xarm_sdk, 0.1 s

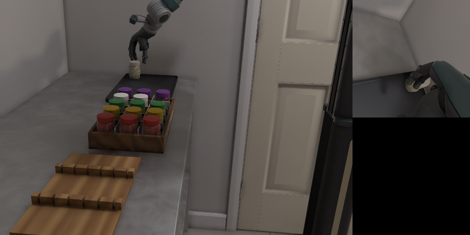R 573 -494 114, 1 0 -100, 70 -71 0, 55, tips 15 12 124, 24 81 126, 7 82 125, -10 40 66, -21 39 60. Base. Camera 316 1021 446, 6 -93 -36, -100 -8 3
arm.set_servo_cartesian([572.5, -494.3, 114.3, 179.9, -0.4, 44.7])
arm.set_gripper_position(485)
arm.move_thumb(15.3, 11.8, 124.4)
arm.move_index(24.0, 81.5, 125.5)
arm.move_middle(6.6, 81.7, 125.2)
arm.move_ring(-9.7, 40.3, 66.1)
arm.move_little(-21.0, 39.1, 59.7)
base.move(0.0, 0.0, 0.0)

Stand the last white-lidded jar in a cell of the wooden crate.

arm.set_servo_cartesian([591.5, -542.5, 112.0, 179.9, 0.1, 44.7])
arm.set_gripper_position(482)
arm.move_index(24.0, 81.7, 125.5)
arm.move_middle(6.5, 81.1, 125.1)
arm.move_ring(-9.8, 40.4, 66.3)
arm.move_little(-20.7, 39.2, 59.7)
base.move(0.0, 0.1, 0.0)
